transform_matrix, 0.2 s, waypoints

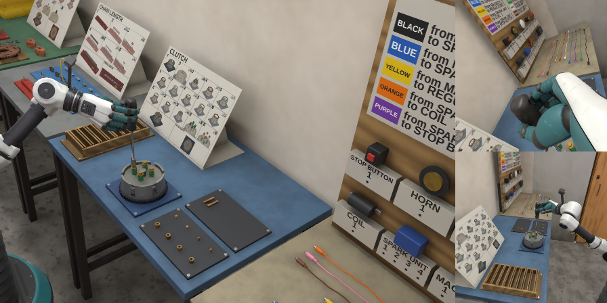R 525 -390 1152, 92 5 -38, 8 -100 5, 25, tips 15 27 124, 21 66 125, 4 68 126, -12 65 121, -28 64 109. Base. Camera 63 -1514 1852, 48 67 -57, 84 -54 7
matrix: 0.381 0.078 0.921 0.525 0.072 -0.996 0.055 -0.390 0.922 0.046 -0.385 1.152; gripper: 0.025; thumb: 0.015 0.027 0.124; index: 0.021 0.066 0.125; middle: 0.004 0.068 0.126; ring: -0.012 0.065 0.121; little: -0.028 0.064 0.109
base: 0.000 0.000 0.000

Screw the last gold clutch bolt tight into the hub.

matrix: 0.385 0.077 0.920 0.526 0.081 -0.995 0.049 -0.389 0.919 0.056 -0.390 1.151; gripper: 0.011; thumb: 0.015 0.055 0.114; index: 0.021 0.049 0.119; middle: 0.004 0.058 0.122; ring: -0.011 0.060 0.120; little: -0.027 0.064 0.109
